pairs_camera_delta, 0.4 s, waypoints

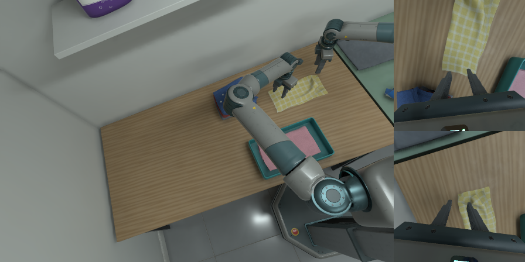R 669 -354 1225, 21 39 90, -11 92 -37, 48. L 453 -211 1216, 20 36 91, 64 65 -40, 48. Base. Camera 1207, -20 -36 -91

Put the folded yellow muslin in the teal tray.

R: position x=-7 y=+1 z=+0 rotation rx=+3.5 ry=+7.8 rz=+17.4 grip=+6 | L: position x=+15 y=+24 z=-15 rotation rx=-4.2 ry=-7.0 rz=-17.6 grip=+6 | base forward=+0 left=+0 turn_left=+0.0
